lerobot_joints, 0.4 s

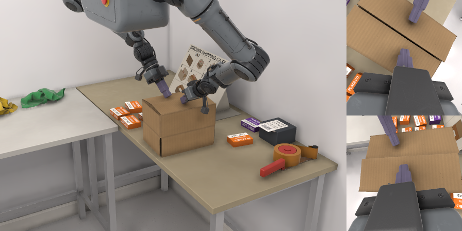R joints 43 15 -95 79 -22 -1 36, 335 163 218, -5 79 -61, 100 7 0, 0. L joints -6 64 -39 105 -33 0 24, 311 257 215, 21 -59 -77, -94 -34 0, 0. Torso joints 775. Base. Camera -678 -1369 972, 48 77 -41, 85 -53 1
{"right_j1.pos": 43.0, "right_j2.pos": 15.0, "right_j3.pos": -95.4, "right_j4.pos": 79.0, "right_j5.pos": -21.7, "right_j6.pos": -0.8, "right_j7.pos": 36.4, "right_grip.pos": 0, "left_j1.pos": -5.7, "left_j2.pos": 64.2, "left_j3.pos": -39.4, "left_j4.pos": 104.6, "left_j5.pos": -32.5, "left_j6.pos": -0.2, "left_j7.pos": 24.1, "left_grip.pos": 0, "t1.pos": 775.4, "forward.pos": 0.0, "left.pos": 0.0, "turn_left.pos": 0.0}

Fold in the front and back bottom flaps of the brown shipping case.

{"right_j1.pos": 44.1, "right_j2.pos": 18.5, "right_j3.pos": -94.6, "right_j4.pos": 84.3, "right_j5.pos": -23.3, "right_j6.pos": -2.6, "right_j7.pos": 37.7, "right_grip.pos": 0, "left_j1.pos": -7.2, "left_j2.pos": 68.4, "left_j3.pos": -37.7, "left_j4.pos": 107.6, "left_j5.pos": -31.9, "left_j6.pos": 1.1, "left_j7.pos": 26.4, "left_grip.pos": 0, "t1.pos": 775.6, "forward.pos": -0.2, "left.pos": 0.2, "turn_left.pos": 0.0}
